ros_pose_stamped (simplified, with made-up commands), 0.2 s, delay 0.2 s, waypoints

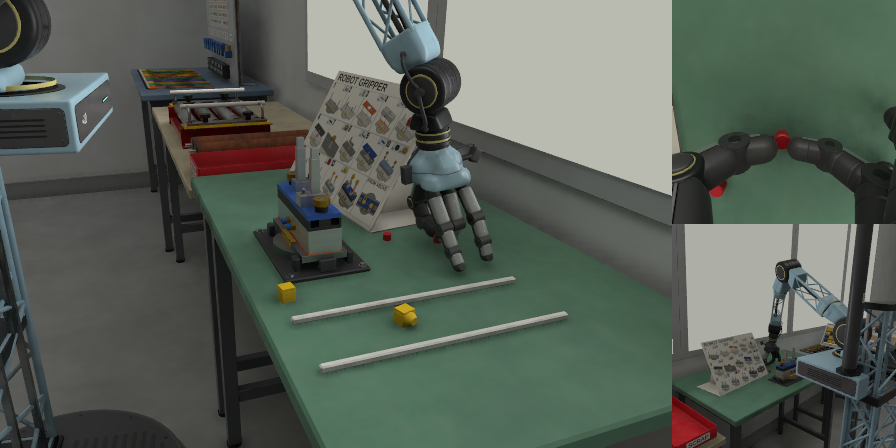R 765 -108 24, 13 3 -99, 21 -98 0, 8, tips 0 -18 158, 30 102 172, 0 13 161, -30 108 170. Base. Camera 371 -1009 423, 20 91 -36, 98 -21 1
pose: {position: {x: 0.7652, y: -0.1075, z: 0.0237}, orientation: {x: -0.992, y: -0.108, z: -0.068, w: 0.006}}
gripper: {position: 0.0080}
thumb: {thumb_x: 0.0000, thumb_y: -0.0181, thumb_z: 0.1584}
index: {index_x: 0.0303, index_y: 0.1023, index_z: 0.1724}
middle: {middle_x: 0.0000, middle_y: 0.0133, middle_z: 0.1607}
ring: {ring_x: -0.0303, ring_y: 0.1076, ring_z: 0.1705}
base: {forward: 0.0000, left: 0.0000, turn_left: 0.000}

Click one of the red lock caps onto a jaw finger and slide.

pose: {position: {x: 0.7654, y: -0.1076, z: 0.0260}, orientation: {x: -0.992, y: -0.108, z: -0.065, w: 0.012}}
gripper: {position: 0.0000}
thumb: {thumb_x: 0.0000, thumb_y: -0.0066, thumb_z: 0.1519}
index: {index_x: 0.0303, index_y: 0.0973, index_z: 0.1752}
middle: {middle_x: 0.0000, middle_y: -0.0043, middle_z: 0.1507}
ring: {ring_x: -0.0303, ring_y: 0.1094, ring_z: 0.1693}
base: {forward: 0.0000, left: 0.0000, turn_left: -0.001}
